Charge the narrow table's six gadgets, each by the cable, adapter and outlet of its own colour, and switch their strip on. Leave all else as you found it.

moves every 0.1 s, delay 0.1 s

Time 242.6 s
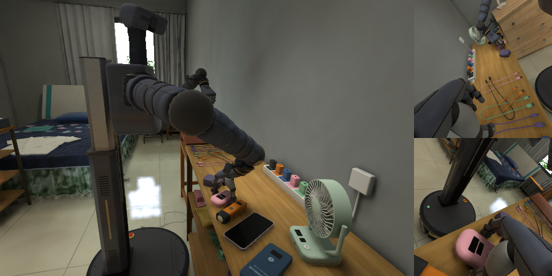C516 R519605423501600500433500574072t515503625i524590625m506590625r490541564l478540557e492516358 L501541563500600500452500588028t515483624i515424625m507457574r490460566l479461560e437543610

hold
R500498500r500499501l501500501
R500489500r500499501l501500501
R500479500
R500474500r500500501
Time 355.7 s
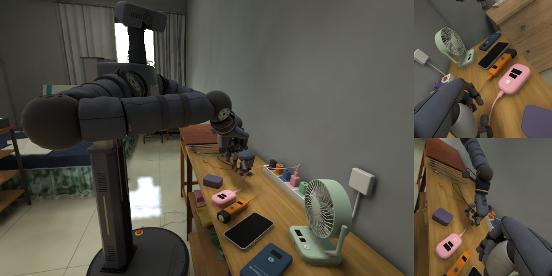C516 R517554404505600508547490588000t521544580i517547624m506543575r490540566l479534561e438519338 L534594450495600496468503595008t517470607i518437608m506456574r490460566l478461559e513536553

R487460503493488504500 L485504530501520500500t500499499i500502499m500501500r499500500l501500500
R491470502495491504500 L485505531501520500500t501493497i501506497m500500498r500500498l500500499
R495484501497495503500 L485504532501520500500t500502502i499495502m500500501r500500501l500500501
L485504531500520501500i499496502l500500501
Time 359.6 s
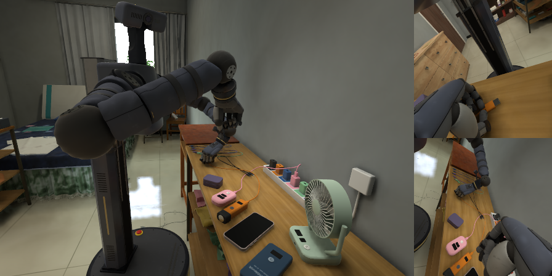C516 R513541404500600500535500594000t521544580i517547624m506543575r490540566l479534561e447523340 L505611510491599507584503555000t518463606i519446608m506457574r490460566l479461560e497538582

Lt500497498i501504497m500500499r500500499l500500499
Li501505497m500500498r500500497l500500498
Lt500496498m500500497
Lm500500497r500500497l501499498
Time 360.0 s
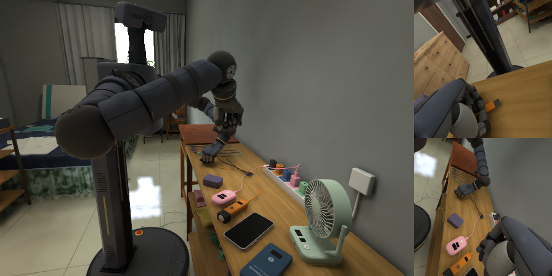C516 R513541404500600500535500594000t521544580i517547624m506543575r490540566l479534561e447523340 L505611510491599507584503555000t518463606i519448607m506457572r490460564l478461558e497538582

Lm500500497r500499498l501499498
Lr500499498
Lm500500498l500500498
hold
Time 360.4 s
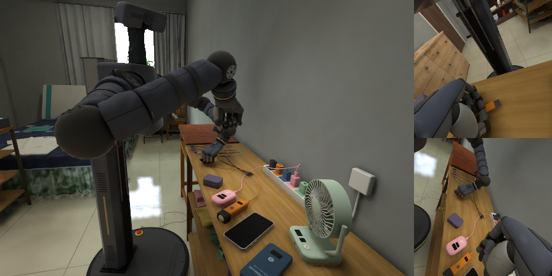C516 R513541404500600500535500594000t521544580i517547624m506543575r490540566l479534561e447523340 L505611510492599507584503555000t518463606i520448607m506457568r490459561l479460555e497538582

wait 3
L500497500
L500493500
L500488500
L500485500
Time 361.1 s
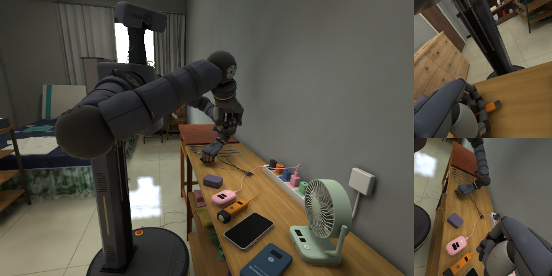C516 R513541404500600500535500594000t521544580i517547624m506543575r490540566l479534561e447523340 L505610510492599507584503555000t518463606i520448607m506457568r490459561l479460555e497538582

L499481500
L500480500
L500487500
hold
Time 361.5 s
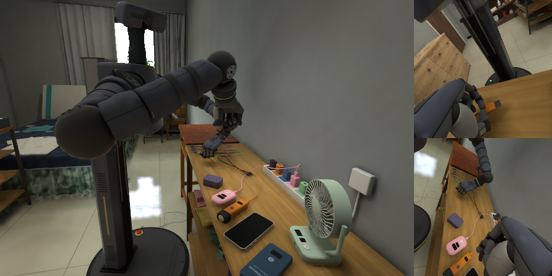C516 R513541404500600500535500594000t521544580i517547624m506543575r490540566l479534561e447523340 L505601510492599507584503555000t518463606i520448607m506457568r490459561l479460555e497534584

hold
L500500500
L501498499
L506487490501496501500e507494494
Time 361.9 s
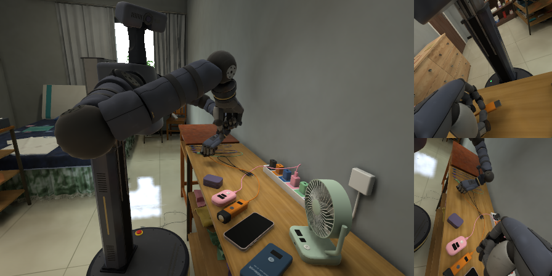C516 R513541404500600500535500594000t521544580i517547624m506543575r490540566l479534561e447523340 L505601510491599507584503555000t518463606i520448607m506457568r490459561l479460555e497534584

L511475481502492502500e513488489
L516467474503490502500m500500501l500500501e516488484
L517464471503490502500e516490482
L518463470502489502500e516486482
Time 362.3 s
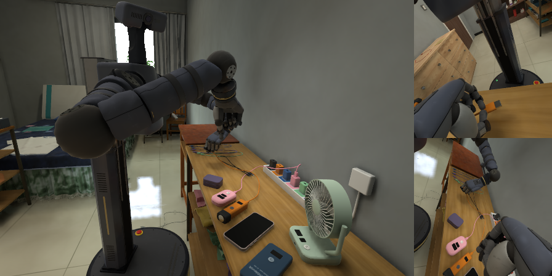C516 R513541404500600500535500594000t521544580i517547624m506543575r490540566l479534561e447523340 L510590502488599509577503564000t518463606i520448607m506457569r490459561l479460555e501531580

L518463471502489502500
L519463469502489502500
L519465467502489502500
L520466466501488501500
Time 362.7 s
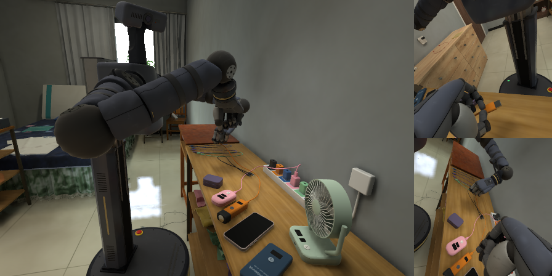C516 R513541404500600500535500594000t521544580i517547624m506543575r490540566l479534561e447523340 L518574489483598510565504576000t518463606i520448607m506457569r490459561l478460556e509525571

L521467465501488501500
L522468463501489500500e513482471
L523470461500489500500e513480467
L523470460500489500500
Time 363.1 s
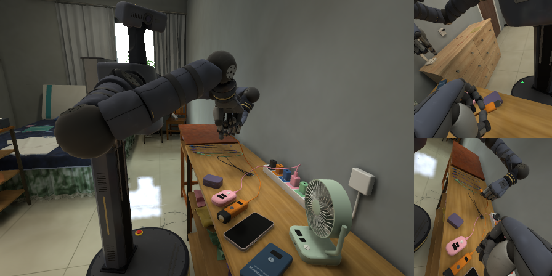C516 R513541404500600500535500594000t521544580i517547624m506543575r490540566l479534561e447523340 L527560473480598508551503586000t518463606i520448607m506457569r490459561l478460556e515518559

L523472461500489500500
L524474460500489499500
L526477460499489498500
L527481459499489498500
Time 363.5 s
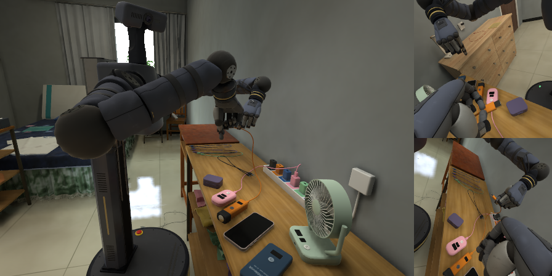C516 R513541404500600500535500594000t521544580i517547624m506543575r490540566l479534561e447523340 L539547453479598505535503594000t518463606i520448607m506457569r490459561l478460556e520510539

L529487459499489497500e500487457
L530493459499489496500e497488456
L531498461499489496500
L532503463499488494500
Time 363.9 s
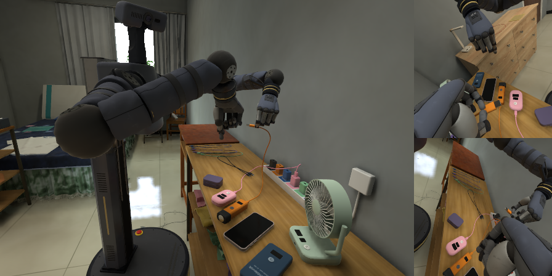C516 R513541404500600500535500594000t521544580i517547624m506543575r490540566l479534561e447523340 L552543436482598501519503598000t518463606i520448607m506457569r490459561l478460556e519505519

L532506467499488492500
L530509477500489489500
L527511489500491486500
L522512501500492484500
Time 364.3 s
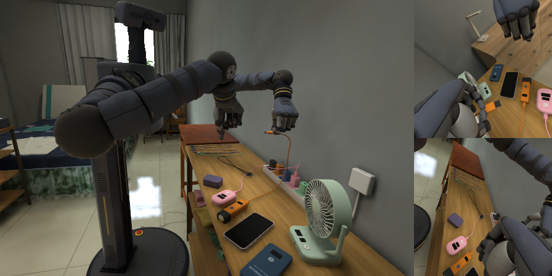C516 R513541404500600500535500594000t521544580i517547624m506543575r490540566l479534561e447523340 L563546426493600499505502600000t518463606i520448607m506457569r490459561l478460556e515505506

L518514510500493484500e509498530
L515515514500494484500e509496532
R502500501500499499500e501499500 L514514514501495484500e506498529
R514504505501499496500 L512514513501495485500e505497524
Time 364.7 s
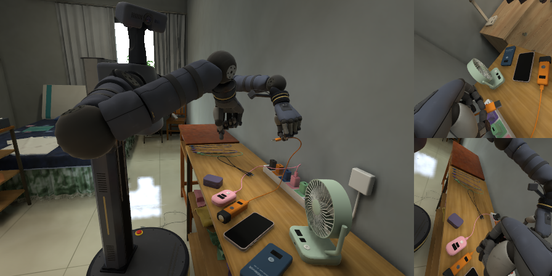C516 R513541404500600500534500594000t521544580i517547624m506543575r490540566l479534561e448523340 L573552430520598500494501600000t518463606i520448607m506457569r490459561l478460556e518504518

R527508509502498493500 L512514513500495485500
R537511513502498491500 L513514514500495485500
R544512515502498489500 L513514515501495485500
R545512516503497488500 L511512517501496485500
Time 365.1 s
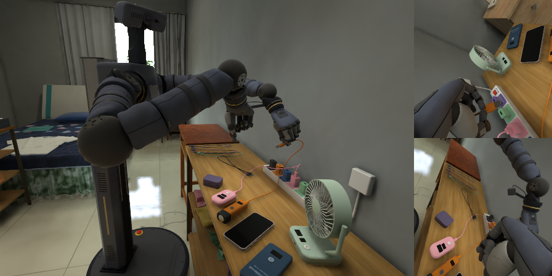C516 R526545408510599503532494595000t521544580i517547624m506543575r490540566l479534561e454528343 L578557435538592503488502599000t518463606i520448607m506457569r490459561l478460556e519503525

R544512516503497487500 L509510518502496485500
R545512515502498487500 L508508520502497485500
R545513515502498487500 L507508521502498485500
R545513516502497487500 L507507523502498486500
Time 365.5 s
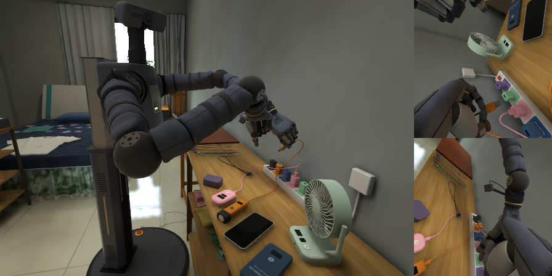C516 R546550415527596508526485595000t521544580i517547624m506543575r490540566l479534561e466537350 L582561443557581508484502599000t518463606i520448607m506457569r490459561l478460556e519499532

R545513516502497487500 L507508523502498486500e500508520
R545513515502498487500 L507507523502498485500
R545513515502498487500 L506506522503498485500
R545513515502498487500 L506506522503499486500
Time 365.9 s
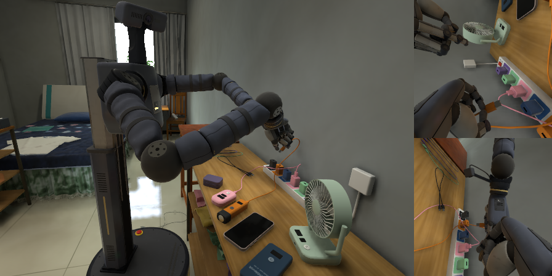C516 R566556422544589512519478596000t521544580i517547624m506543575r490540566l479534561e476544360 L586564453573567512481503598000t518463606i520448607m506457569r490459561l478460556e519503540

R546513515502498487500 L507507522502499486500
R546513515501498487500 L507509523502498485500
R544513515501498488500 L507511522502498486500
R537511513501499489500 L507515518502499490500
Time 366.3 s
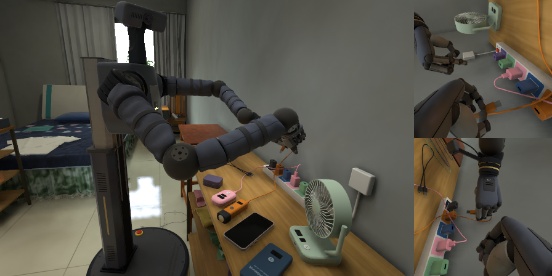C516 R586561429558580516511473596000t521544580i517547624m506543575r490540566l479534561e485549372 L589567463585550516479503598000t518463606i520448607m506457569r490459561l478460556e518513549

R528508509501499491500 L506519513501499494500
R516504504 L504520508e498516501
L504518505500500499500e498511501
L503516504
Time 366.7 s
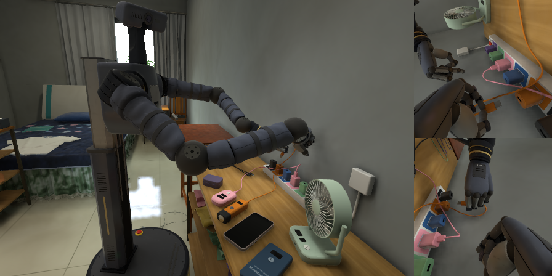C516 R596564433565574518507471595000t521544580i517547624m506543575r490540566l479534561e492551381 L592575469588544517479504598000t518463606i520448607m506457569r490459561l478460556e516523552

L502515504
L501510502
Lt500495498i500505498m500500499l500500499
L500500500r500500499
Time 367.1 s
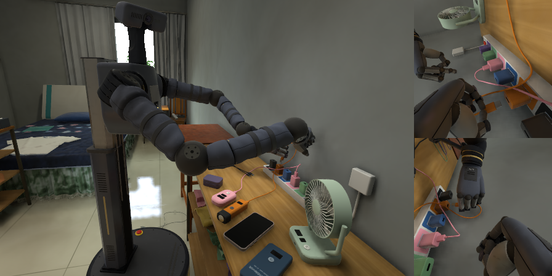C516 R596564433565573518507471595000t521544580i517547624m506543575r490540566l479534561e492551381 L593579470588543517479504598000t518463606i520448607m506457569r490459561l478460556e516526552

Lt501494497i501506497m500499498r500500498
Lt501494498i501505497
L500500500500498500500i501506497l501499499
L499501500500495500500t500493497i501506496
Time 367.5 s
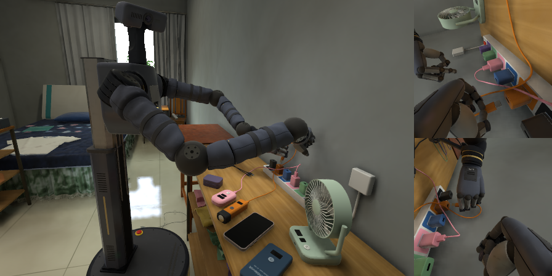C516 R596564433565573518507471595000t521544580i517547624m506543575r490540566l479534561e492551381 L593579470588543518479504598000t518463606i519448608m506456567r490459560l478460555e516526552

L499501500500493500500t500495498i501504498
L499500499500493500500
L499500500500494500500m500501501r500500501l500501501
L499500501500494500500
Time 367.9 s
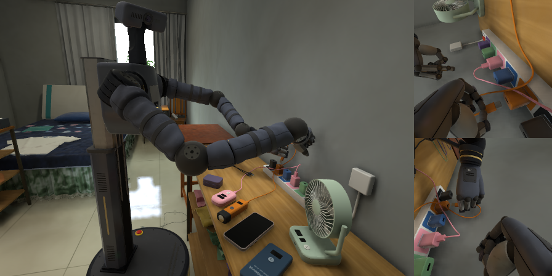C516 R596564433565573518507471595000t521544580i517547624m506543575r490540566l479534561e492551381 L592580470586544526470504595000t517463607i519448608m506456567r490459559l479459554e516527550

L499500500500494500500
L500500500500495500500
L500502500500497500500
L500504500
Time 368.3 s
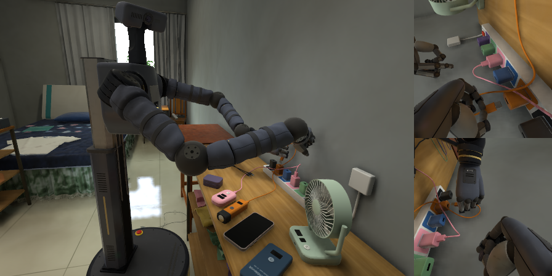C516 R596564433565573518507471595000t521544580i517547624m506543575r490540566l479534561e492551381 L592580470584544532462504593000t517463607i520448608m507457568r490459560l479460555e516528547

L499504500
hold
L500501500
hold
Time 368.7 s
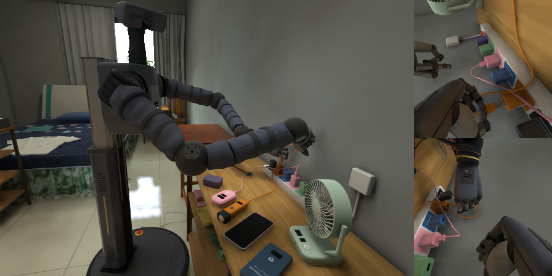C516 R596564433565573518507471595000t521544580i517547624m506543575r490540566l479534561e492551381 L592581470584544533462504592000t517463607i520448608m507457568r490459560l479460555e516529547

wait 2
L500498500
L500497499
L500497499
L500498499
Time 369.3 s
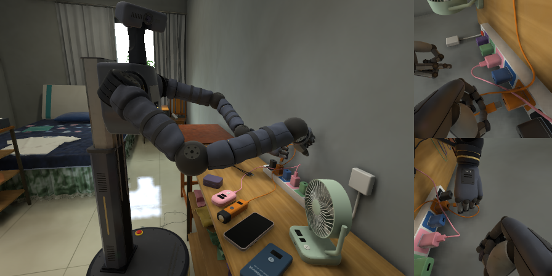C516 R596564433565573518507471595000t521544580i517547624m506543575r490540566l479534561e492551381 L592581470584544533462504592000t517463607i520448608m507457568r490459560l479460555e516529547

L500500500
L500502500e501498497
L500503500
L500502500
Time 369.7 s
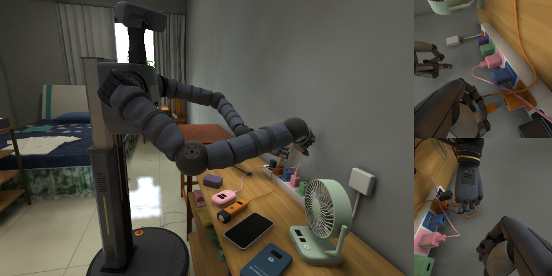C516 R596564433565573518507471595000t521544580i517547624m506543575r490540566l479534561e491551381 L592581470584544533462504592000t517463607i520448608m507457568r490459560l479460555e517528546

hold
hold
hold
L500501500
L500503500
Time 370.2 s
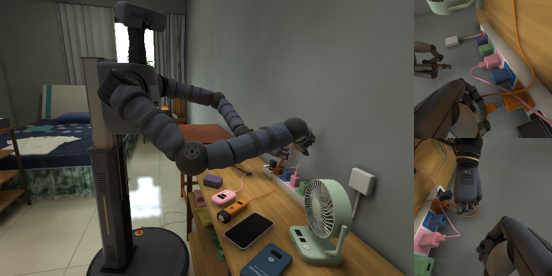C516 R596564433565573518507471595000t521544580i517547624m506543575r490540566l479534561e491551381 L592582470584544533462504592000t517463607i520448608m506457568r490459560l479460555e517529546

L499504500
L499503500
L500502500
L500502500
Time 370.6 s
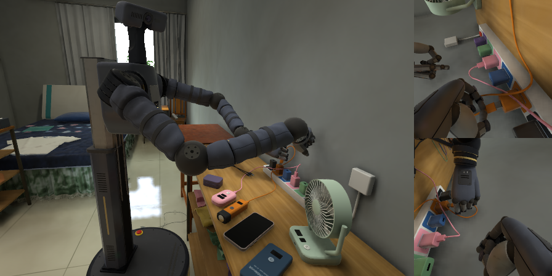C516 R596564433565573518507471595000t521544580i517547624m506543575r490540566l479534561e491551381 L592583470584544533462504592000t517463607i520448608m507457568r490459560l479460555e516530546

L500502500
L500502500
L499501500
L498501500
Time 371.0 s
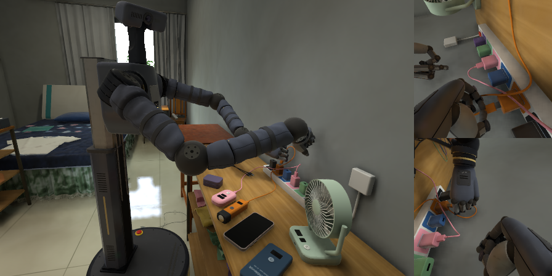C516 R596564433566573518507471595000t521544580i517547624m506543575r490540566l479534561e491551381 L592584470584544533462504592000t517463607i520448608m507457568r490459560l479460555e516530546

L497501500
L497502500t501494497i501505497m500500501
hold
hold
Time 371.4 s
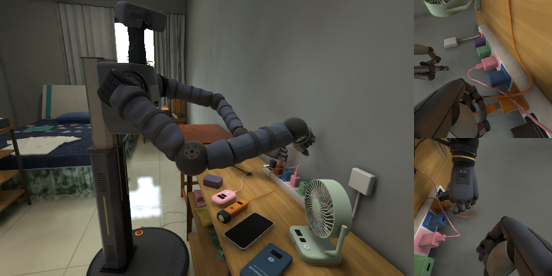C516 R596564433565573518507471595000t521544580i517547624m506543575r490540566l479534561e491551381 L591584470584544533462504592000t517463607i520448608m506457568r490459560l479460555e516530546

L499501501
Lt501493496i500507496m500499499
hold
L499501500t501492495i501508495m500499498r499500499l500499499
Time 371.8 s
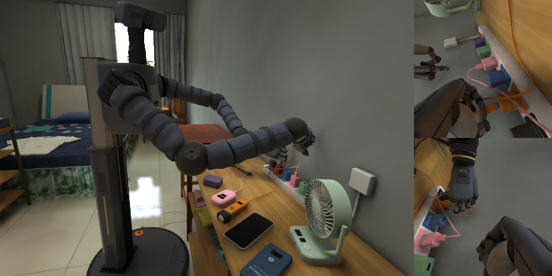C516 R596564433565573518507471595000t521544580i517547624m506543575r490540566l479534561e491551381 L591584470584544533462504592000t517463607i519448608m507456568r490459560l479460555e516530546

L497502500
L496502499t502490495i502509495m500500498r500499498l500499498
L496504500
R500500501 Lt502490495i499510493m500500498r500499498
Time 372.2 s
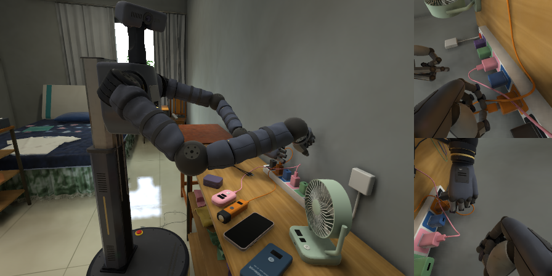C516 R596564433566573518507471595000t521544580i517547624m506543575r490540566l479534561e491551381 L590584469584544533462504592000t516462606i520448609m507456566r490458559l478459554e516530546

Lt503489494i502511492m500500498l500499499
hold
Li502511492m500500498r500499498l500499498
hold
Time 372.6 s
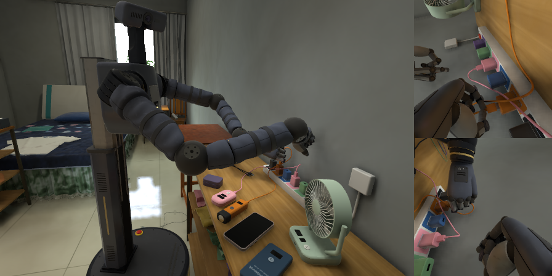C516 R596564433566573518507471595000t521544580i517547624m506543575r490540566l479534561e491551381 L589584470584543533462504592000t516462606i520448609m507456564r490458557l478458552e516531546

hold
L499503501
L499505501
L499507501
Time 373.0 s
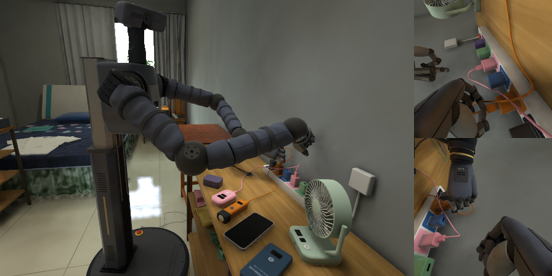C516 R596564433566573518507471595000t521544580i517547624m506543575r490540566l479534561e491551381 L589584470584543533462504592000t516462606i520448609m507456563r490457556l478458551e516531546

L499509501
L499510501
L500511501
L500511501
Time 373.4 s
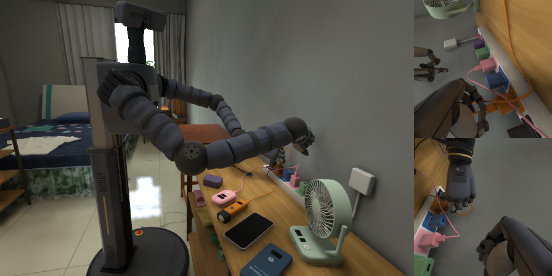C516 R596563433566573518507471595000t521544580i517547624m506543575r490540566l479534561e491551381 L589585470584543532462505592000t515462606i520448609m507456563r490457556l478458551e516532546

L499510501
L499510501
L499510501501500501500
hold
